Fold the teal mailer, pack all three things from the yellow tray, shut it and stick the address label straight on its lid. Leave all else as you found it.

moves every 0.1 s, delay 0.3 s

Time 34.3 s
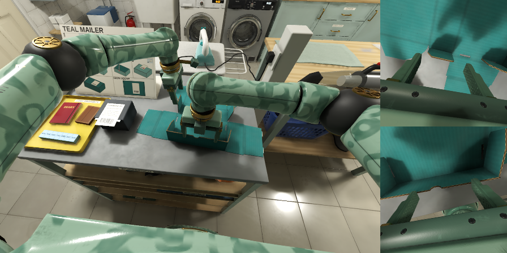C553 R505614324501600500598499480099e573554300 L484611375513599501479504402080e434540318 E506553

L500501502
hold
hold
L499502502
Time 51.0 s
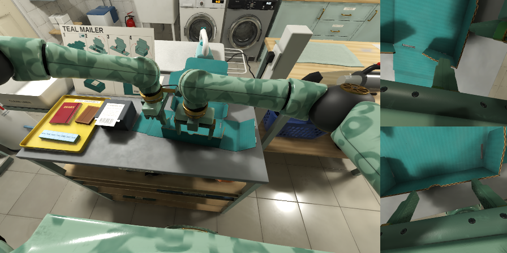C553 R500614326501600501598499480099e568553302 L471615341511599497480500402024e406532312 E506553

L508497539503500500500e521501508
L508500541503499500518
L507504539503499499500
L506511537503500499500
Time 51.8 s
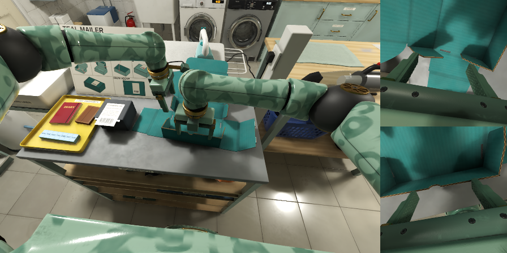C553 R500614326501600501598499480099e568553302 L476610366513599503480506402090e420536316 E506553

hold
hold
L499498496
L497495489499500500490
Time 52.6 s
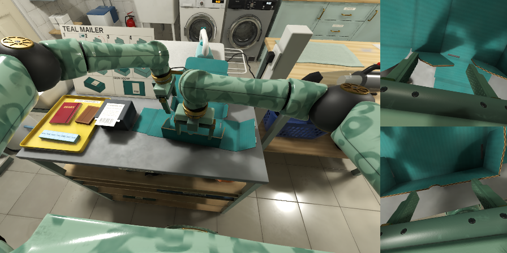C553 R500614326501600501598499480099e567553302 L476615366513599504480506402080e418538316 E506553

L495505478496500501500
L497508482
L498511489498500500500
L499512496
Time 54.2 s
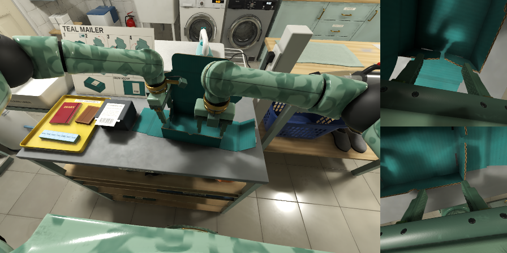C553 R520609326500600500598500480051e589549296 L473616352512599498479501402072e412535314 E506553

R555507509501500505493
R553509511501500506500
R551510513501500507494
R547515513502501509500
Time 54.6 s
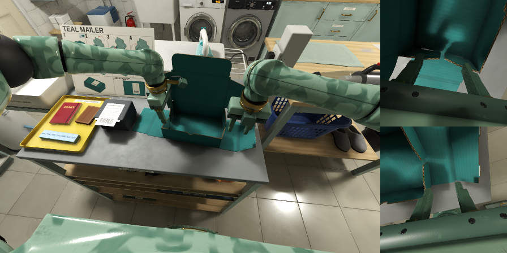C553 R544609328495600501598505480035e607552283 L473616352512599498479501402072e412535314 E506553

R538520512502501509500
R517525509502500508500
R494525507502500507500
R479515505502500505500
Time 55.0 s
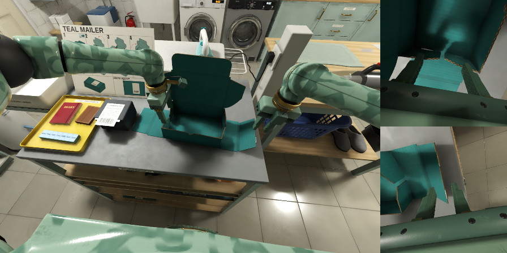C553 R565615332483599503597517480029e616556271 L473616352512599498479501402072e412535314 E506553

R474504506501500501500
R472508505498500495500
R475520505497500489500
R484523505497500486500
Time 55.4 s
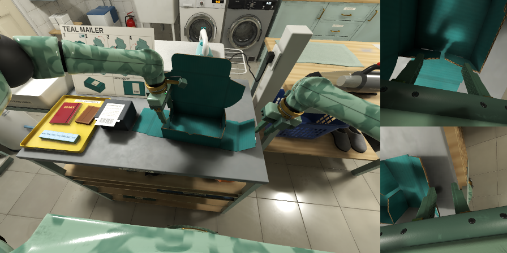C553 R563621335475597506595525480028e614560272 L473616352512599498479501402072e412535314 E506553

R493521502498500487500
R495527500497500490500
R495531500497500492500
R501502504500500501500 L500502504
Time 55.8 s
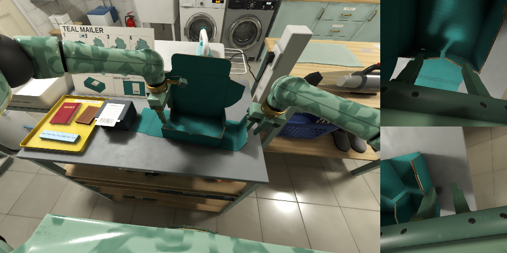C553 R556624337488599503597513480029e607561281 L474616352512599498480501402072e412535315 E506553

L500502504500500500500
hold
R498504498499500497500 L500503500
hold
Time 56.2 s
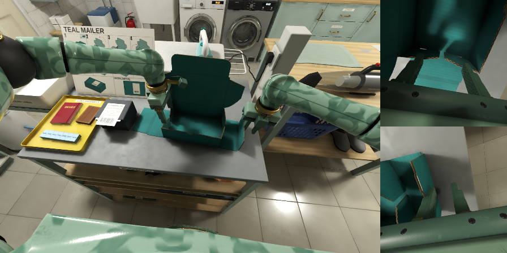C553 R555624337490599503597510480029e607560281 L473616352512599497479499402072e413535315 E506553

hold
R498502498499498502500 L500507500
R496500498499497506500 L500510500
R492500498500498508500 L500510500
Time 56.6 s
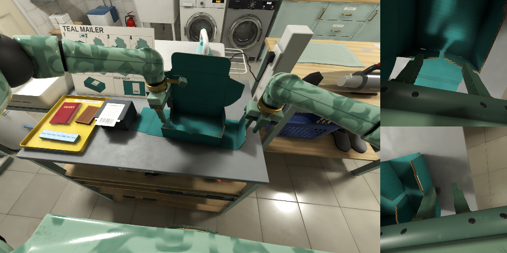C553 R555623337490599504597511479029e607560280 L473615352512599498480500402073e412535314 E506553

R489502500501499508500
R491508501500499504500
R497514501499500498500
R501517500498500491500
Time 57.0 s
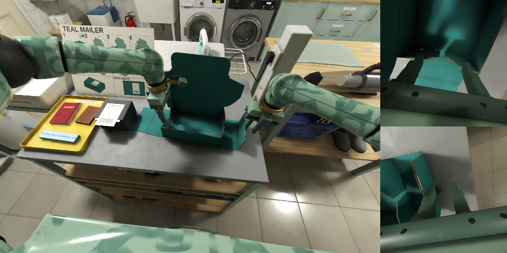C553 R554623337482598504596519481029e608562279 L473616352512599498479501402072e411535314 E506553

R503517499497500487500
R501514500498500488500
R498511501498500491500
R497506501499500495500
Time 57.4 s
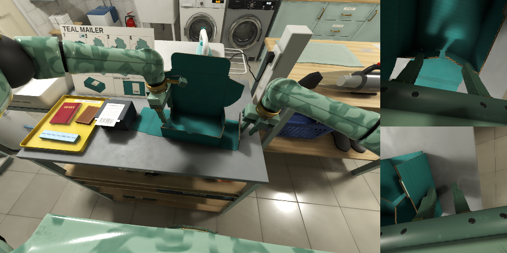C553 R553628337485599503597515481029e605563280 L473616352512599498480501402072e412535314 E506553

hold
hold
R496499500500500503500 L499511500
R493495499500500507500 L499513500
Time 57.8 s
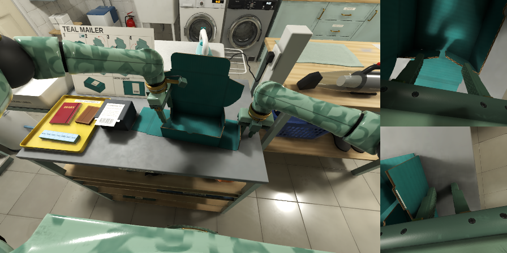C553 R554632337498600501598502481029e601563284 L473616352512599498480501402072e412535314 E506553

R491491499501500512500
R490489501503500516500
R489488502503500517500
R487487503504499517500
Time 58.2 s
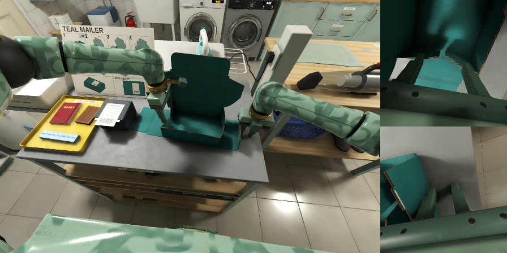C553 R553631337492600501598508480028e604563281 L473616353512599498479501402071e411535314 E506553

R483486503506500517500
R482487503507501515500
R485492503505501510500
hold
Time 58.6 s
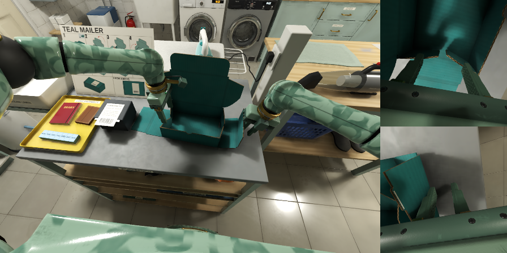C553 R550626337470595507593531481028e609565275 L473616352512599497479500402073e412535314 E506553

hold
R494500501500500501500 L498512501500500500494
R486496502505502504500 L498512500
R477491503510505508503 L498512498
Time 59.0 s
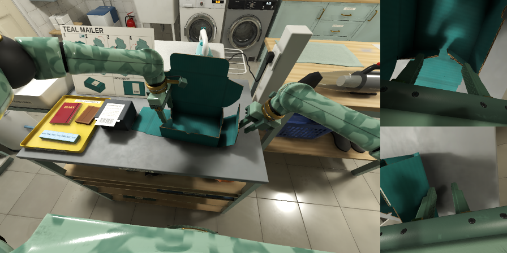C553 R547623338460591514589542482029e611566273 L473616353512599498479500402072e412536314 E506553

R471489503511506507500
R471486504511506504513
R472487504511506502500
R473489505511506500505
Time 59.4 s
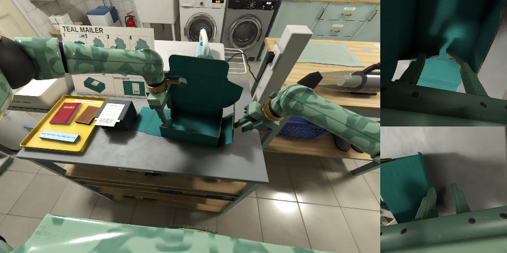C553 R542620338455586524585550481032e612568270 L473616352512599497479500402065e411536314 E506553

R476494504509506495500
R475501503507505489500
R474505503504503485500
R473507502502501484500
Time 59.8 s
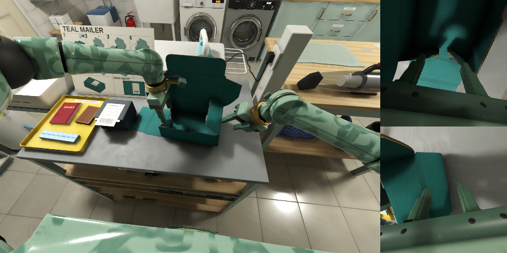C553 R533616340457581540583553482048e610570270 L473616352512599497479500402066e411536314 E506553

R474507501501499484500
R479507500501499484500 L503511501501499498500
R482512499501499484500
R483517499500499484497
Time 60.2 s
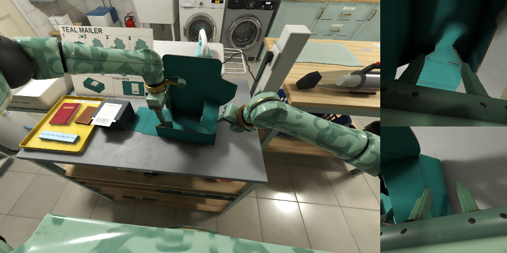C553 R529616342482585550592533478046e600572280 L472616352510599497479499402067e411535314 E506553

R497501503499500500500 L497502504500500500500
R498502503498499505500
R499501505499499503504
L496502501500500501500
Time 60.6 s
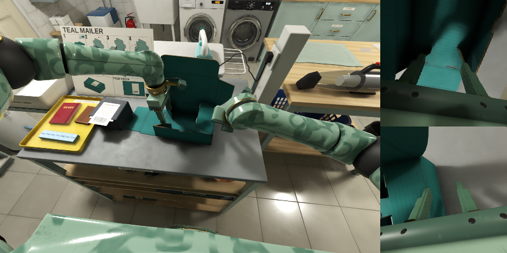C553 R527615343501584554596514477044e592571286 L472617352510599497479499402066e411536315 E506553

R494501501
L496503502500500501500
R496501501 L496505502
R499500500 L497508501
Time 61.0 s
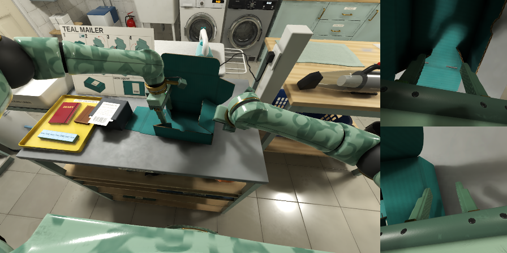C553 R529615343497585553596518476045e596571283 L473616351511599497479499402066e411535314 E506553

R499498500499497506500
R498495501498495513500
R498492501497494517500
R498490501498494518500
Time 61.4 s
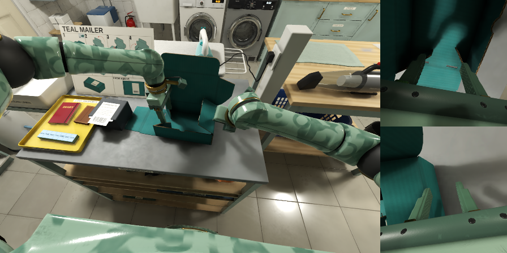C553 R529615342497585553596518477046e596571283 L472616351510599497479499402065e412535314 E506553

R496492502499495517500
R493496503499496517503
R487499504500498517500
R483502504501499517500
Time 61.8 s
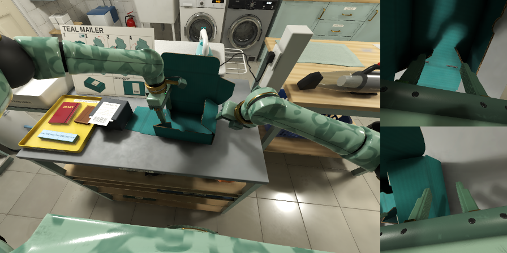C553 R529613342475584549591537483046e604570277 L473616351510599497479499402065e412535314 E506553

R483504504
R486505503500500501500
R489507502500500492500
R492507501500501487503
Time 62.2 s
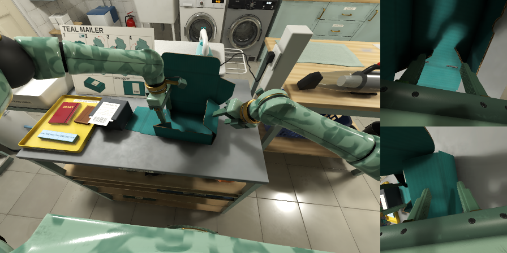C553 R524612344453575547580559486049e606574273 L472616351510599497479499402065e412535314 E506553

R495504501499501489500
hold
R500501501
hold
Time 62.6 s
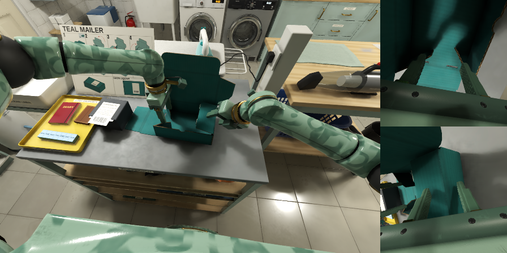C553 R519614344459578548584553486052e601575277 L472616352510599497479499402065e412535314 E506553

hold
hold
R497504501501501492500 L498509500
R495506501501502485500 L498510499
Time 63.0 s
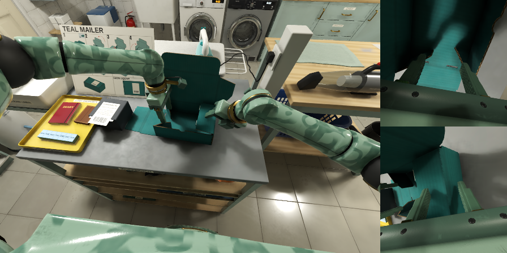C553 R519614344462580547586549485052e599575278 L472616352510599497479499402065e412535314 E506553

R494507502501502482500
R495507501501502481500
R496507501502502481500
R498508501503502482491
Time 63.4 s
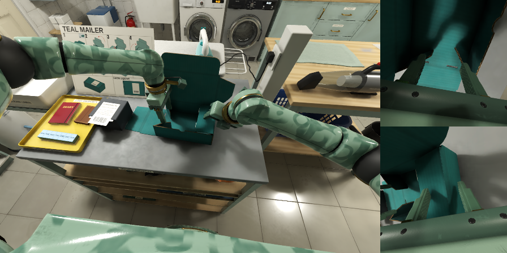C553 R518616345477584549592535484052e593574283 L473616351510599497479499402065e412535314 E506553

R500511501503501482500
R501515500502501483491e479500509
R501518502501500489500
R501520503500500496487
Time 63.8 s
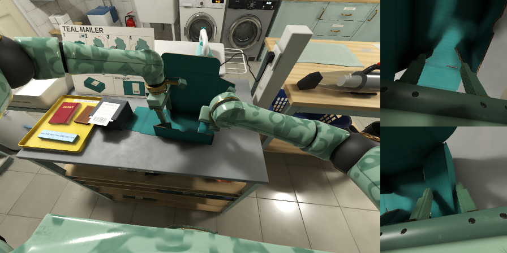C553 R517619345498585552598513483043e586573288 L473616351511599497479499402065e412535314 E506553

R502514502
R499509501499499501490
R502504500499499501490
R501502500499499501491
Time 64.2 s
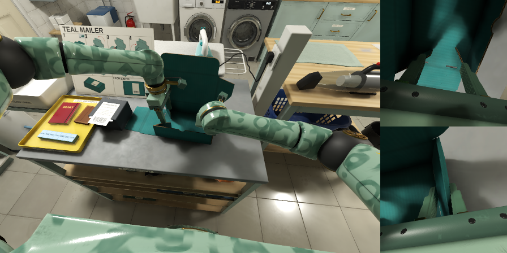C553 R518625346510583554598500482023e579575290 L472616352510599497479499402065e411536314 E506553

R501502500499499501492
R499501500499499501495
hold
hold
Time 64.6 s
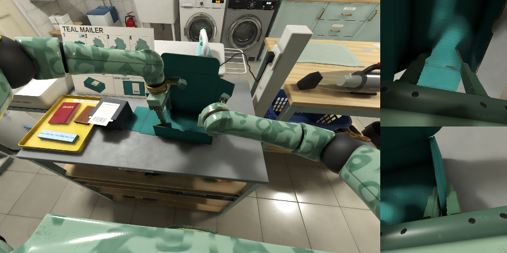C553 R520625345510584554598500482010e581575289 L472616351510599496479499402065e412535314 E506553

R498504500
R498507501
R498513501499498501500
R498519501
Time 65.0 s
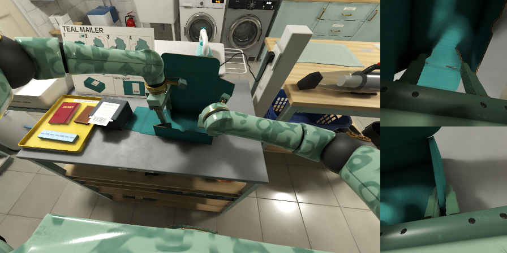C553 R520625345511583554598500481009e581575289 L472616351510599496479499402065e412535314 E506553

R498525501
R498529500498498501509
R498525500
hold
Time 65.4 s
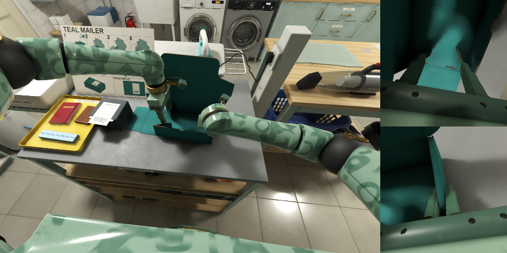C553 R520627346512583555598499481009e580576289 L473617352511599497479499402065e412536315 E506553

R498515502
hold
hold
hold
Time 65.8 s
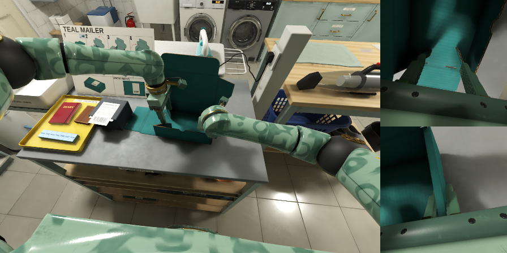C553 R520630345510585552598499481010e580577289 L472617352510599496480499402065e412536315 E506553

R498514502502498501490
hold
hold
hold
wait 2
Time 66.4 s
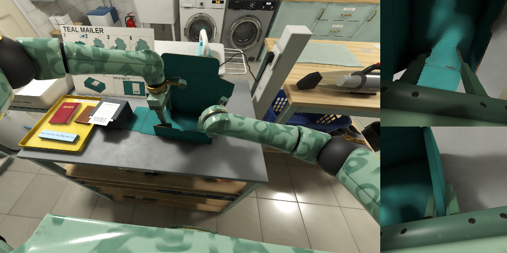C553 R520630345511585551598499481008e580577289 L472616351510599496480499402065e412536315 E506553

R499501502500500500500
hold
L497509501501501500500
hold
R499500501500500500500
hold
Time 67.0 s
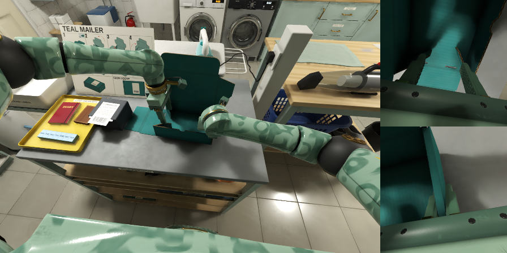C553 R520629344511585551598499481008e580577288 L473616351511599496479498402065e412535314 E506553

hold
hold
R499500501500500500508
hold
R499502501
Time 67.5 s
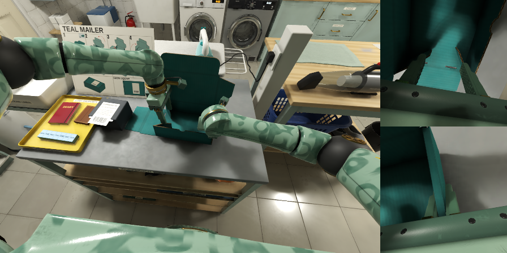C553 R520629344511585551598499481008e580577288 L473616351511599496479498402065e411536314 E506553

R499510502503499500500
R499516503504498500500
R499518503
L498509502
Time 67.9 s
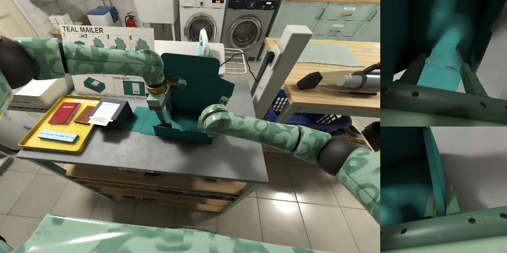C553 R520629345510586550598499481009e580577288 L472617351511599496479499402065e411536314 E506553

hold
hold
R501517502
R502517501502498499500
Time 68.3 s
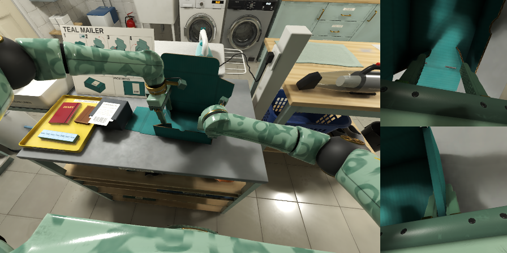C553 R520630345510585551598499481009e580577289 L473617351511599496479499402065e412536315 E506553

R504516501502498498500
R505516501
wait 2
R502510501503498499510
R500504502503498500507 L497509502501501501507
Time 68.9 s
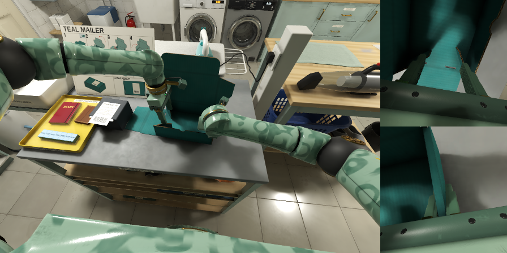C553 R521630345511585551598499481009e581577288 L473617351511599496479498402065e412536315 E506553

R498498502
R497493502503499501500
R497494502
L496509502
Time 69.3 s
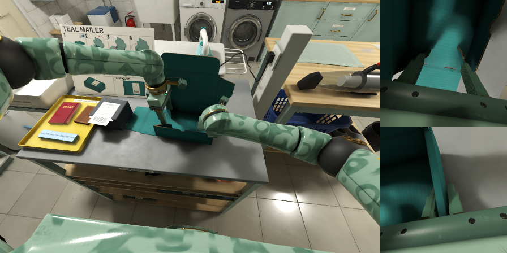C553 R520629345510585551598499482016e580577288 L473616351511599496479498402072e411536314 E506553

hold
hold
hold
hold
